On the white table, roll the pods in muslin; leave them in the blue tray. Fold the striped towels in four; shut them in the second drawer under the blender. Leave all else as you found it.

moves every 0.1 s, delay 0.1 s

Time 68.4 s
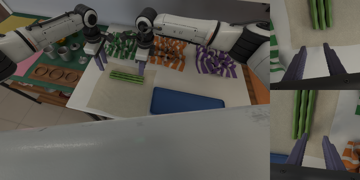C562 R511624347500600500523500597037e575550310 L457626357500600499478499403042e414549295 E494562

R520511505 L515506511500501500500
R513514504 L511509509
R506514502500500499503 L507512507501500500497
R501512500 L504511505501500500497
R500509500 L502508504
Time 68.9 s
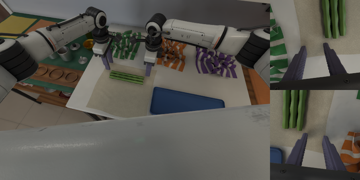C562 R519631349500600500523500597037e581552308 L464631362500600500477500403042e427551298 E494562

R500505500 L501505502500500500497
R500502500
hold
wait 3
R500501500 L500501500
R500504500 L500503500
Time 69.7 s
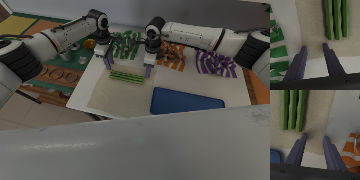C562 R519632349500600500523500597040e580553308 L464632363500600500477500403039e428552298 E494562

R500505500 L500504500
R500504500 L500504500
hold
hold
R500504499500500500490 L500504499499500500490
R499503498500500500490 L499504497499500500490
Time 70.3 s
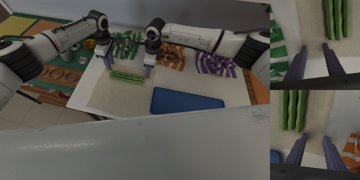C561 R519633349500600500523500597040e580553308 L464633363500600500477500403039e428552298 E494562

R499503497500500500490 L499504496499500500490
R499503496 L499504495
R500503496500500500490 L499504495499500500490
R500504496 L498504495499500500490
R500504496500500500490 L498504495499500500490
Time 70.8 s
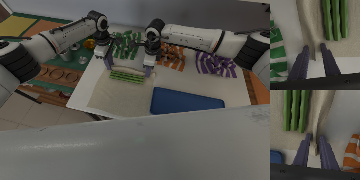C561 R518633348500600501523499597020e581554308 L464633362500600500477500403029e426553298 E494562

R499504495499500500490 L498504495499500501490
R500504496499500500497 L499504495499500501490
R499504495 L499504495
R499504495 L498504495499500500495
R499505495 L498504495
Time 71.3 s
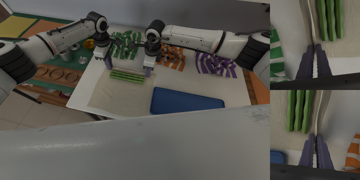C561 R518633346500600501523499597008e582554308 L463633360500600500477500403009e424553297 E494562

R500505496
L499504497
R501504498 L499504498
hold
hold
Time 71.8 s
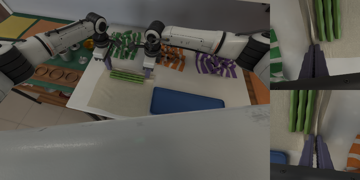C561 R518633345500600501523499597008e582554308 L463633359500600500477500403002e422553297 E494562

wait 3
R500501498500501499500 L499501498500500500500
R500498497 L499498498501500500500
R500496497501500499500 L499496498502500499500
R500494498503500499500 L499493498503500499500
R500493498504501499500 L499493498504500499500
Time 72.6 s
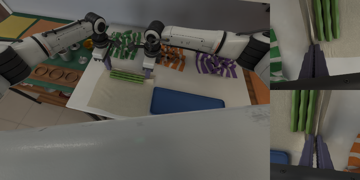C562 R518632344501600502524498597007e582553307 L463632358501600502477502403002e420553296 E494562

R500493498504500499500 L499493498504500499500
R499492497505500499500 L499493496504500499500
R499492496506500499500 L498492495506500499500
R499492496507500498500 L498493494507500499500
R499492495509500497500 L498494493507500498500
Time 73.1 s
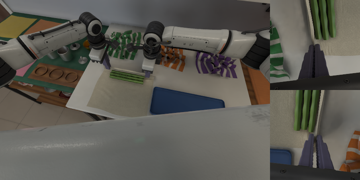C562 R517628343503599511524488596007e585551307 L462628356502599511477512403002e411552293 E494562

R499493494511500497500 L498494492508500498500
R499494493511500497500 L498494492510500498500
R499495492511500497500 L498496491511500497500
R498497491512500497500 L498496490512500497500
R498498490512500497500 L498497490513500497500
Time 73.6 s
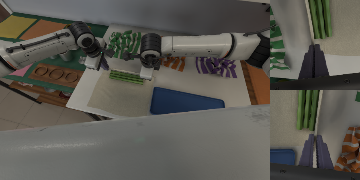C562 R517624339508595531523468592007e585550307 L461624352506595529478530407002e398553286 E494562

R498499490511500497500 L498498491512500497500
R498500491510500498500 L498499491511500498500
R498500491509500498500 L498501491510500498500
R498501492508500498500e489503502 L498502491509500498500
R498502492507500498500e488500503 L498502493508500498500
